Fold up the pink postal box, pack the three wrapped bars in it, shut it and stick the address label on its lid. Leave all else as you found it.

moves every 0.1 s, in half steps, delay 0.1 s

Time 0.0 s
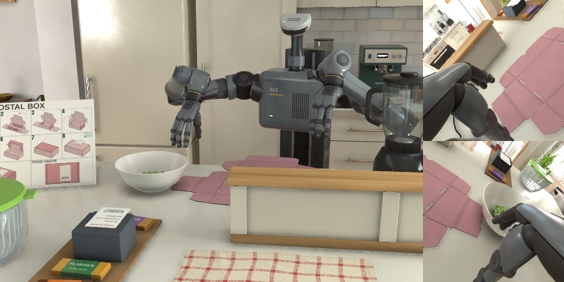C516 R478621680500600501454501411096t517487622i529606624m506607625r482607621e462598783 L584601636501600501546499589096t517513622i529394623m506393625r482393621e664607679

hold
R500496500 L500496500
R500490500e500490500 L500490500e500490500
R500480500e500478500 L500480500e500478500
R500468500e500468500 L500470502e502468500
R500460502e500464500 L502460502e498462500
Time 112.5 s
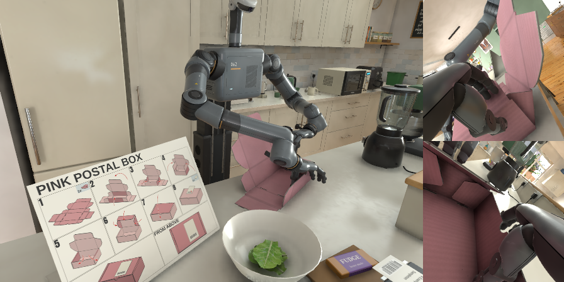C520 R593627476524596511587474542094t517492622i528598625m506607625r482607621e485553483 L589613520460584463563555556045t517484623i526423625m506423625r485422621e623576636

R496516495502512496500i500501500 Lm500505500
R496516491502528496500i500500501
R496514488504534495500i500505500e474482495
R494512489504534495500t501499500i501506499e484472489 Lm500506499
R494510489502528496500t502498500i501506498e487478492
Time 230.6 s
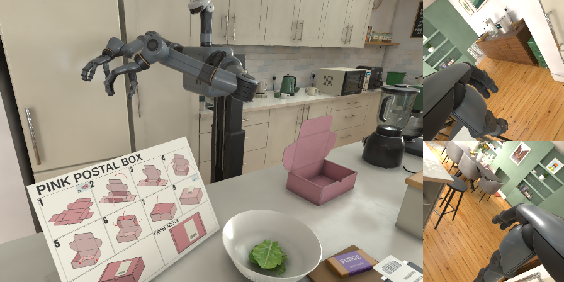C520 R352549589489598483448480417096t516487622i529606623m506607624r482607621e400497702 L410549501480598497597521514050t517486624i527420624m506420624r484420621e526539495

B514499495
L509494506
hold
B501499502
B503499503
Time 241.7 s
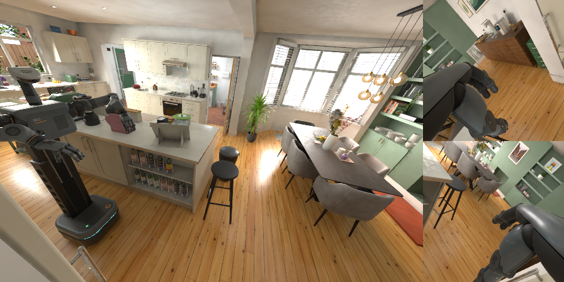C529 R313632408520598503597480516096t516487622i529606623m506607624r482607621e197587367 L342632509516598486425521563050t517486624i527420624m506420624r484420621e263596605

Re503528494
Re503532494
Re505534494
Re506538495
Re508548495
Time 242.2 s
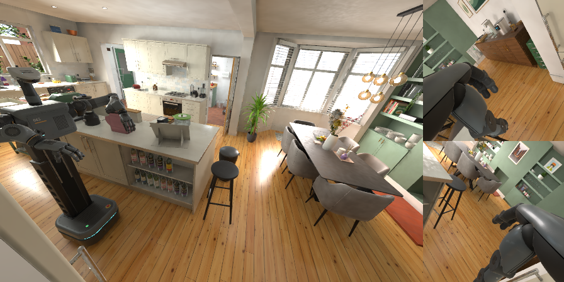C529 R313632408520598503597479516096t516487622i529606623m506607624r482607621e198596365 L342631509516598486425521563050t517486624i527420624m506420624r484420621e263596605

Re508558495
Re512568497 Le500500500
Re516576501
Re523586508
R500498500e527590514
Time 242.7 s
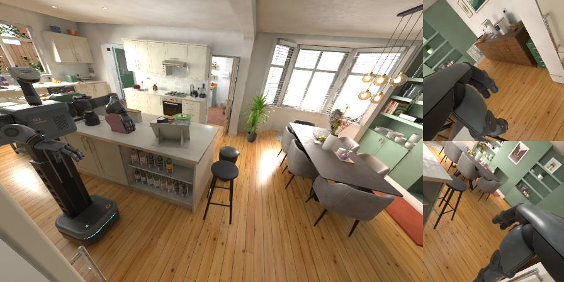C529 R313632408520598504597479516096t516487622i529606623m506607624r482607621e202615365 L342631509516598486425521563050t517486624i527420624m506420624r484420621e263596605

Re528588521
R500500500e534588529
Re537586537
R500502500e538582543
R500500500e542576550
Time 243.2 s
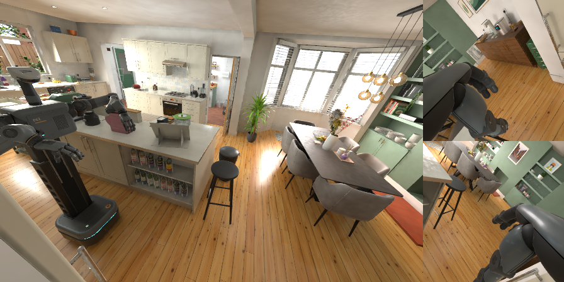C529 R313631408520598504597479516096t516487622i529606623m506607624r482607621e211639374 L342631510516598486425521563050t517486624i527420624m506420624r484420621e263595605

R500500500e543572558
Re545564564
R500500500500502500500e544556566
Re530534545
hold
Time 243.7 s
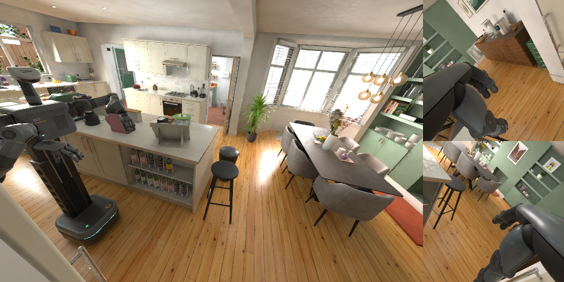C529 R313632408521598504597479515096t516487622i529606623m506607624r482607621e222655390 L342632510516598486425521563050t517486624i527420624m506420624r484420621e263596605

hold
hold
B501500500
B503500500
B507500500
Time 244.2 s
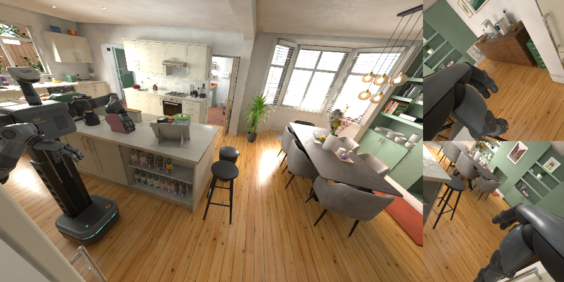C529 R314631408521598504597479515096t516487622i529606623m506607624r482607621e222655390 L342631509516598486425521563050t517486624i527420624m506420624r484420621e264596605

B511500500
B514500500
B518500500
B521500500
B524500500
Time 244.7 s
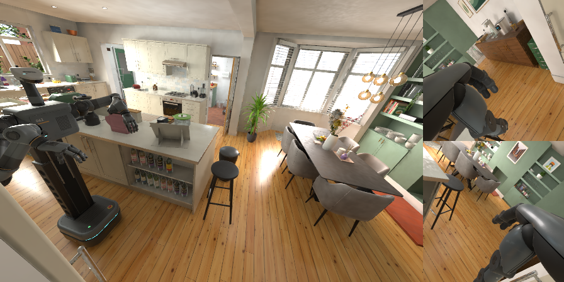C529 R322631405521598503597479515096t516487622i529606623m506607624r482607621e230655387 L350631507516598486426521563050t517486624i527420624m506420624r484420621e272596603

B528500500
B531500500
B534500500
B537500500
B540500500
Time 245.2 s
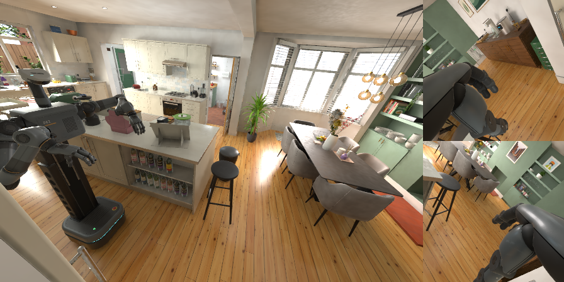C529 R339631401521598503597479515096t516487622i529606623m506607624r482607621e247655382 L367631502516598486426521563050t517486624i527420624m506420624r484420621e289596598

B543500500
B546500500
B549500500
B551500500
B553500499
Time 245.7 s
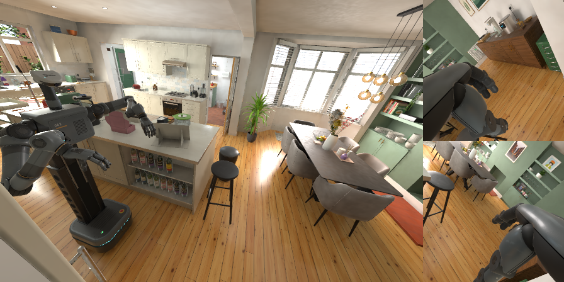C529 R364631394521598503597479515096t516487622i529606623m506607624r482607621e272655376 L392631495516598486426521563050t517486624i527420624m506420624r484420621e314596591

B556500499
B558500499
B560500499
B561500499
B563500499
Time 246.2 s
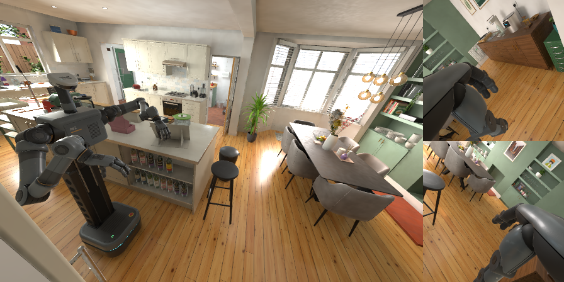C529 R398631383520598503597479515096t516487622i529606623m506607624r482607621e303655367 L427631485516598486426521564050t517486624i527420624m506420624r484420621e346596582

B565500500
B567500500
B568500499
B569500499
B570500499
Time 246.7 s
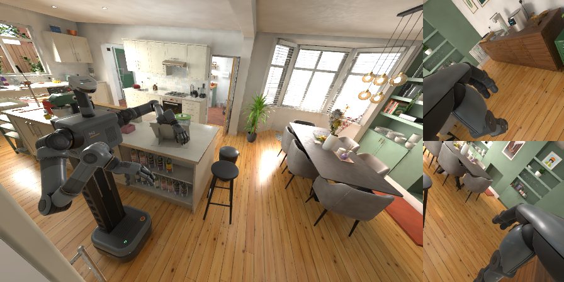C529 R430631374520598503597479515096t516487622i529606623m506607624r482607621e339655357 L459631475516598486426521564050t517486624i527420624m506420624r484420621e382596572

B571500499
B571500499
B571500499
B571500500
B572500500
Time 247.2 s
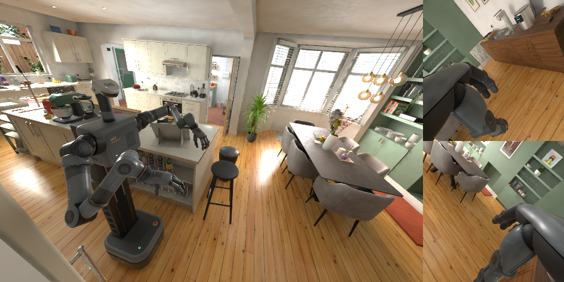C529 R468631363520598503597479514096t516487622i529606623m506607624r482607621e376655346 L497631464516598486426521564050t517486624i527420624m506420624r484420621e420596561

B572500499
B572500499
B571500499
B570500499
B569500499
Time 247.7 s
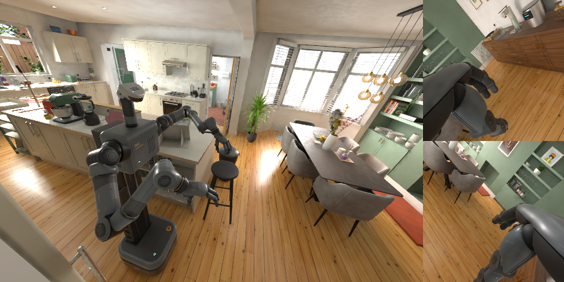C529 R506632352520598503597479514096t516487622i529606623m506607624r482607621e414655335 L536632453516598486426521564050t517486624i527420624m506420624r484420621e459596550

B569500499
B568500500
B567500500
B565500499
B563500499
